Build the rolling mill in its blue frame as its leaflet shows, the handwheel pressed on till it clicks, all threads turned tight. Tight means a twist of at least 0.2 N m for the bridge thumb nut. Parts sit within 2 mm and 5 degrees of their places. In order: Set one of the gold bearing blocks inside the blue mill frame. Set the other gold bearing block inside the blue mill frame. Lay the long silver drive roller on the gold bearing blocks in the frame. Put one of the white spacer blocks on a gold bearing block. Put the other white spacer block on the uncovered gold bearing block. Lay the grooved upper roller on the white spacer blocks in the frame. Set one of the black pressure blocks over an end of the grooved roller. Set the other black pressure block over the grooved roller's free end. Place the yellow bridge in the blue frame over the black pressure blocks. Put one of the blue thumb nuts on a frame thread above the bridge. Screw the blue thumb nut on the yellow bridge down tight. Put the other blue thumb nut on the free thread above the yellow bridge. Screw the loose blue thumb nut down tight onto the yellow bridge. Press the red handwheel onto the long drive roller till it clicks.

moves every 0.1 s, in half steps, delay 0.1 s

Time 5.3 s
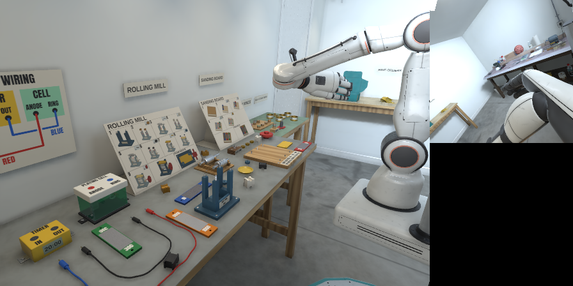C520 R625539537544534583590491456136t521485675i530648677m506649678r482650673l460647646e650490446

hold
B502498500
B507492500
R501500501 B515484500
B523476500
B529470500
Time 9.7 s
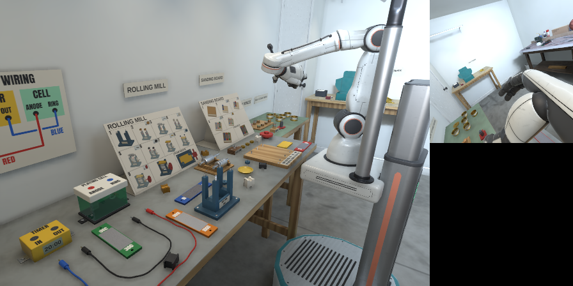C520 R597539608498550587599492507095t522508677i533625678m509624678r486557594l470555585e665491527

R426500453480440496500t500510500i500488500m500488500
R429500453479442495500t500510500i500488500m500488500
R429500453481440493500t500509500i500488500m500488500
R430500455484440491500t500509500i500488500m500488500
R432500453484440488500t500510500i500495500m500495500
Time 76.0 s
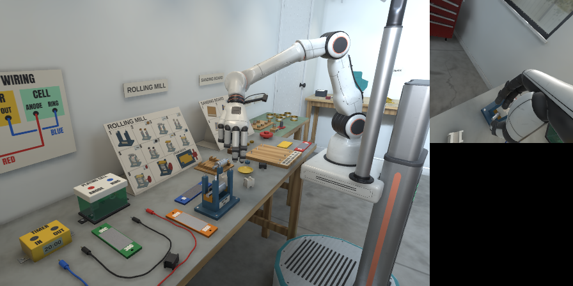C520 R525596473498600494492494400039t521536677i534597678m509597678r486557594l470556585e620497524

R531532532502462496500
R529532530501462499500
R529536530501462499500
R529540530502462496500
R525542528502464496500
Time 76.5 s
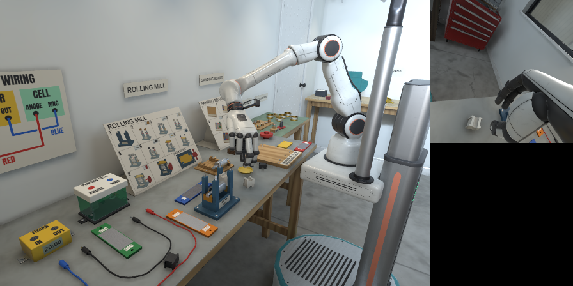C520 R533604482500600495528495404039t521536677i534597678m509597678r486557594l470556585e613500525

R523542523501466499500
R516538515501476499500
R511532509501486499500
R505520503500492497500
hold
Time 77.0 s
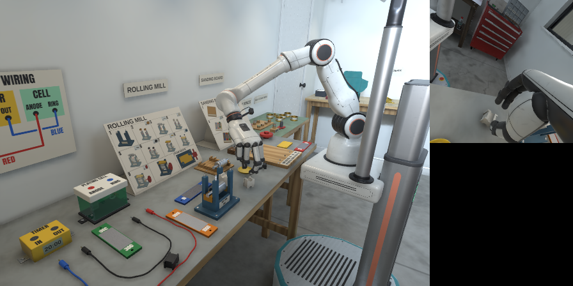C520 R537614486502600495549495413039t521536677i534597678m509597678r486557594l470556585e607504524

hold
hold
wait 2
R503522497501502501500
R503544495
R503550495
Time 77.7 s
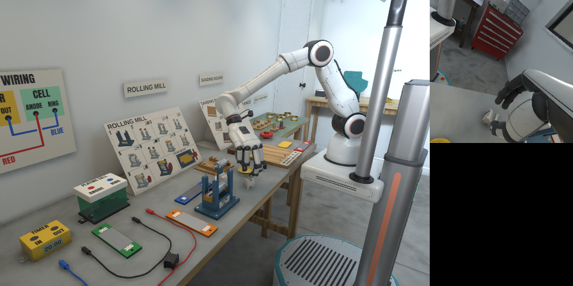C520 R537618485503600496549495413039t521537677i534597678m509597678r486557594l470556585e605505524

R501542499
R503528500
R501512501
R501502501
hold
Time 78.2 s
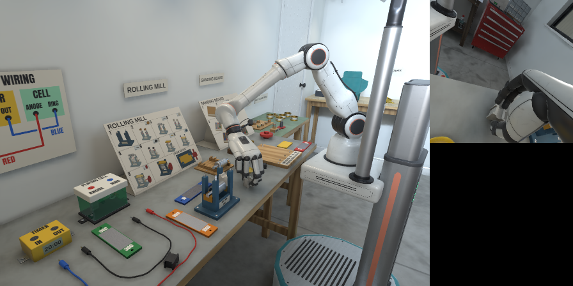C520 R537626485503600496549495413039t521536677i534597678m509597678r486557594l470556585e601508523

hold
Rt500506500i500494500m500495500
hold
Ri500494500m500495500
Rt500505500i500494500m500495500
Rt500504500i500494500m500495500
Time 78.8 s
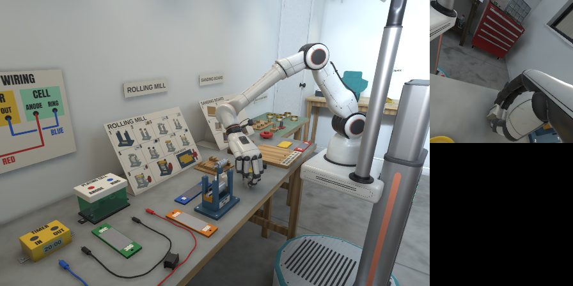C520 R537626485502600496549495413027t521542677i534591678m509591678r486557594l470556585e601508523

Rt500501500i500494500m500495500
Rt500503499i499498499m500499499
Rt501509497i499497498m500498498r500501497l500500498
Rt502515496i499496498m500496498r500500496l501500496
Ri499494498r500500496
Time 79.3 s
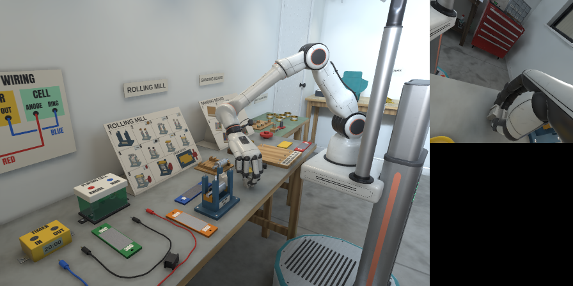C520 R537626485502600496549495413023t521544676i534588678m509589678r486557592l470556584e601507523

Ri499493498r500500496l501501496
Rm499494498r500500496l501501496
Rr500500496
Rr500501496l500501497
Rt501512497r499501496l500501497
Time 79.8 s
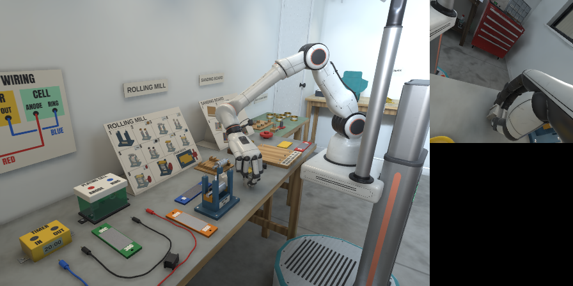C520 R537626485502600496549495413022t521545676i534588678m509588678r487557586l471557578e601508523

hold
Rr499501497l500501497
R503498500
hold
Rr500502498l500501498
R503498500
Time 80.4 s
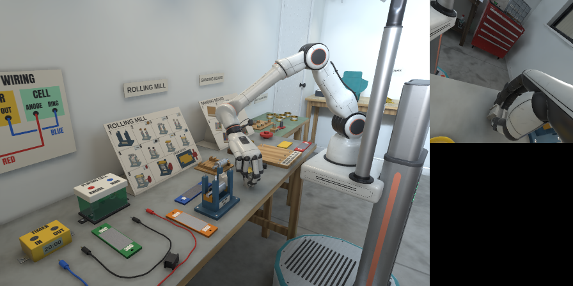C520 R537626485502600496549495413022t521545676i534588678m509588678r486558581l469558573e601507523

hold
hold
R503488500
R503474500500502500500
R500454497500504500500
R495438494500510500500
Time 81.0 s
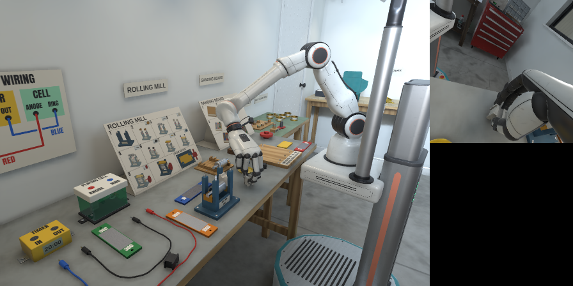C520 R537623485502600496548495412022t521545676i534588678m509588678r486560579l469559572e602506523

R487420485500520500500
R482412476500530500500
R474416467500536500500
R467426460500536500500
R463438455499536501500
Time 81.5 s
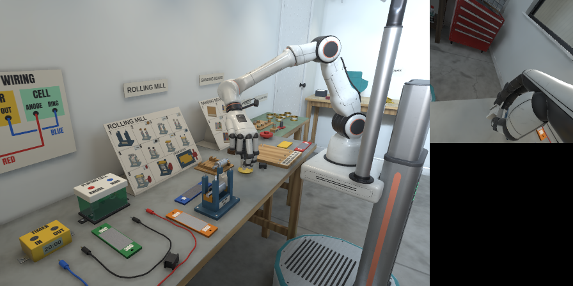C520 R531602478502600496525496403022t521545676i534588678m508588678r486560579l469559572e612501524

R462442451499536501500
R460450452499536501500
R458456449498536504500
R455458446498538504500
R455462443498536504500
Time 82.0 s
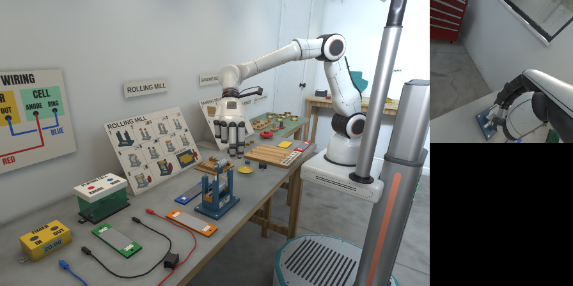C520 R519588465501600496490496401022t521545676i534588678m508588678r486560579l469559572e615499521

R451466442498536504500
R450472440498536504500
R446478436498538504500
R446490436498536504500
R452512443498530504500
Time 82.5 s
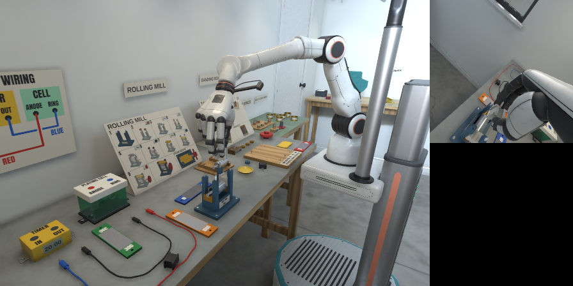C520 R505580448500600496456497410022t521545676i534588678m508588678r486560579l469559572e613501516

R464532457498524504500
R480538475498516504500
R494534490498510504500
R499522499
R501506501
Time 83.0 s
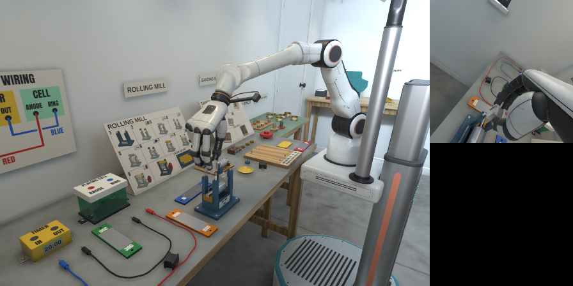C520 R498588440499600496441496419022t521545676i534588678m508588678r486560579l469559572e608505510

hold
hold
R501506501
R501514501
R501520501
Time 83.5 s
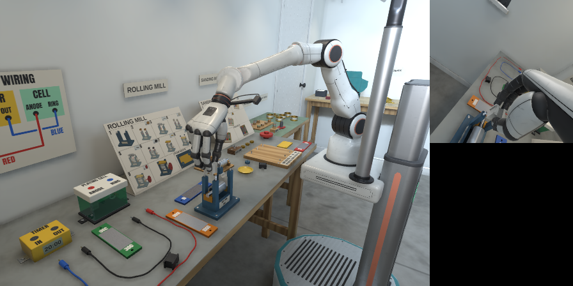C520 R498589440498600496441495419022t521545676i534588678m508588678r486560579l469559572e608505510

R501520501
R501516501
R503508500
R503504500
R503504500
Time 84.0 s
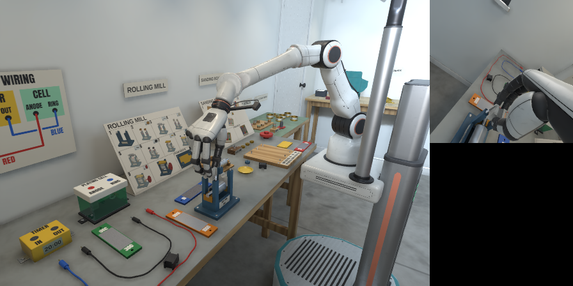C520 R498594440498600496442495419022t521545676i534588678m508588678r486560579l469559572e607505510

R501506501
hold
R503500503
hold
hold
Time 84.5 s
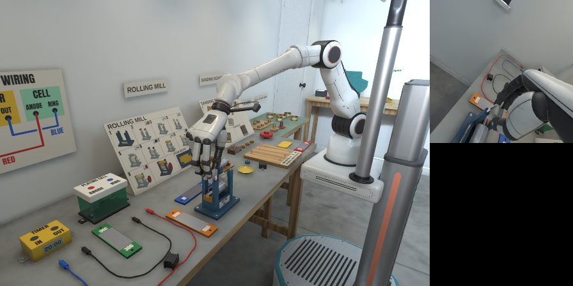C520 R498595440498600496442495419022t521545676i534588678m508588678r486560579l469559572e607505510

R501516501
R501534501t500511497m500494497r499502500
R503548500
R501546501
R501536501
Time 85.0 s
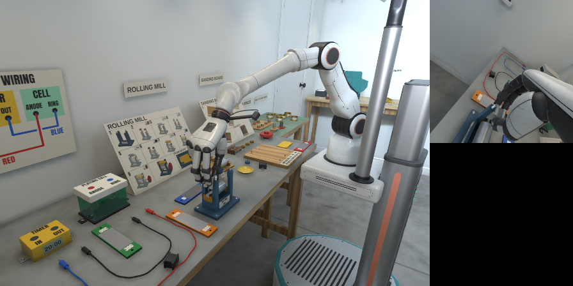C520 R498603440498600496442496419022t521544676i534588678m509588677r485561580l469559572e606507509

R503524503
R504510502
hold
hold
hold
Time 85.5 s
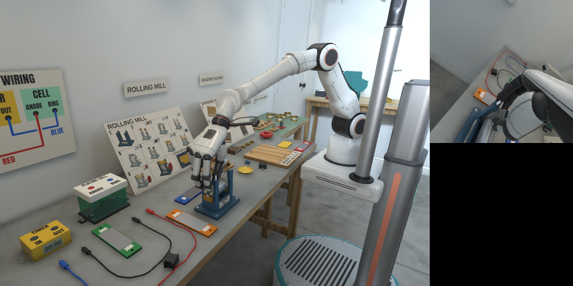C520 R498608440498600496441495419022t521545676i534588678m509588677r485562580l469559572e604508509

Rt500506499i499497499m500497499
Rt500499500i500499500m500499500
Ri500501500m500501500
Rt500498500i500502500m500502500
Rt500498500i500502500m500502500
Rt500497500i500503500m500503500
Rt500494500i500505500m500504500r500497504l501498505
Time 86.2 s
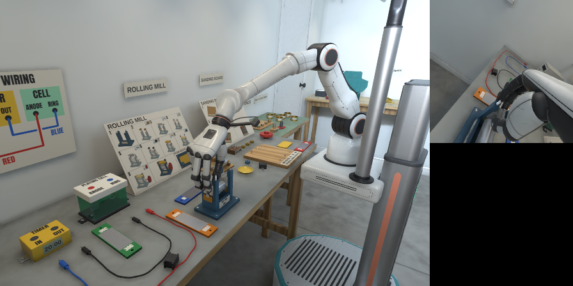C520 R498608440498600496441495419026t521543676i534591678m509591678r485562580l469559572e604508509

Rt500493500r500498504l500498504
Rt500493501r500497509l501497508
Rr500499506l501499504
Rt501496501r500499503
Rr500500503l501500502
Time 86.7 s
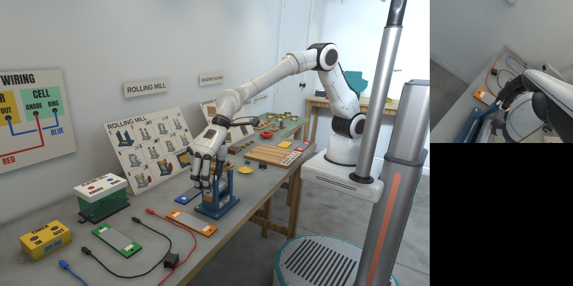C520 R498608440498600496442495419037t521537676i534595678m509595678r485558588l469556579e604508509

R501500501
Rt500498500r500500503l500500502
Rr500500503l500500503
R501490501t500493500i500505500m500506500
R501472501t499492500r500499502
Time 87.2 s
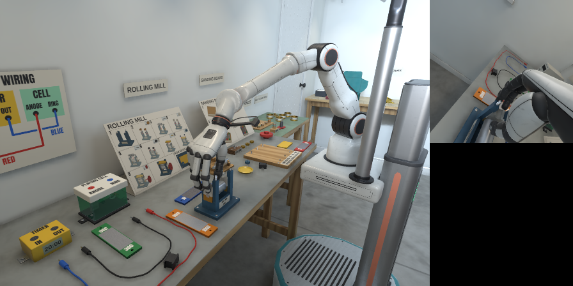C520 R498608440498600496442496419038t522536677i534595678m509595678r486558591l469556582e604508509

R501444501t499496500l501500501
R503424503t500501500
R505422517500506500500t500503500
R506432540499518501500
R512452562497530503500
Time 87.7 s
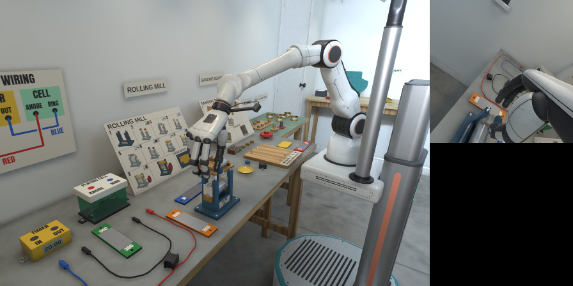C520 R498593441497600496440495420048t521531677i534600678m509601678r486557594l470556584e609504511

R513472574497536503500
R512490580498536504500
R512500580498536504500
R514506576498536504500
R513510574498538504500
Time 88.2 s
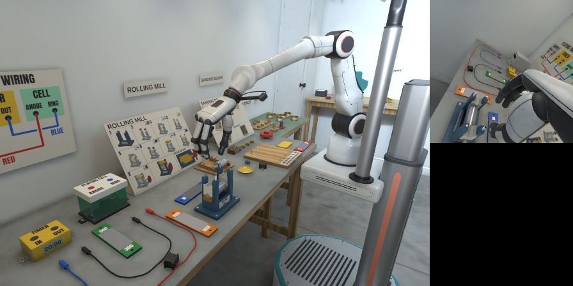C520 R500586459493600494420490441047t521532677i534600678m509601678r486557594l470556584e624496519

R513512569501536504500
R512514564501534504500
R509514559501532504500
R508512551503528503500
R507512547503526503500
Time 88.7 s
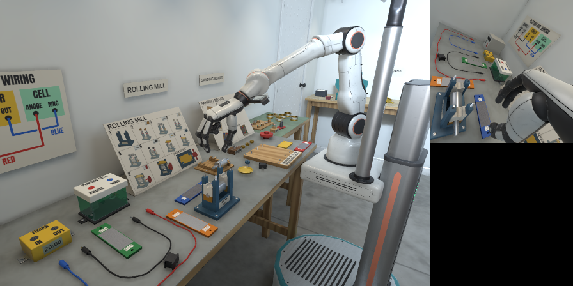C520 R503590479486599495404485475047t521532677i534600678m509601678r486557594l470556584e634492523

R509512546503526503500
R509512546503526503500
R508512549503526503500
R510516553503530503500
R509518559501532504500
